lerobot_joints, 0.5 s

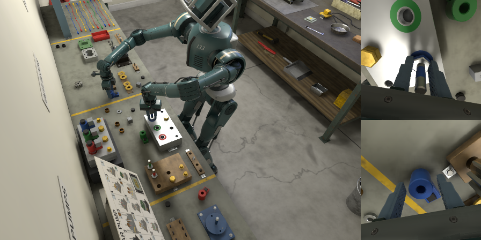R joints 72 32 -80 63 -104 83 -121, 575 -243 34, 0 0 -100, -47 -88 0, 52. L joints 106 23 -126 103 99 -59 133, 429 97 73, 0 0 -100, 87 -50 -1, 26. Torso joints 443. Base. Camera 729 1041 1160, -30 -59 -75, -90 44 1
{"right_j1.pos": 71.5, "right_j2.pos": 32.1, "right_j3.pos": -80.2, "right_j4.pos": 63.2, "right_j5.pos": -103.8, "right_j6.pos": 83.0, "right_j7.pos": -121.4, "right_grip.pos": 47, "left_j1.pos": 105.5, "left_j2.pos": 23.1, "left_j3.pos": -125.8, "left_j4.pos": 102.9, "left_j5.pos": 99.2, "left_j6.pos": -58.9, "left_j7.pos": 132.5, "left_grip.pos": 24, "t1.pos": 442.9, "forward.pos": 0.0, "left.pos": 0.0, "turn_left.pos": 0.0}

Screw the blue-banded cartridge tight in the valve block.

{"right_j1.pos": 71.5, "right_j2.pos": 32.0, "right_j3.pos": -80.2, "right_j4.pos": 63.1, "right_j5.pos": -103.8, "right_j6.pos": 83.0, "right_j7.pos": -121.5, "right_grip.pos": 47, "left_j1.pos": 103.2, "left_j2.pos": 24.5, "left_j3.pos": -123.0, "left_j4.pos": 103.0, "left_j5.pos": 96.5, "left_j6.pos": -61.2, "left_j7.pos": 84.3, "left_grip.pos": 0, "t1.pos": 443.2, "forward.pos": -0.1, "left.pos": 0.1, "turn_left.pos": 0.0}
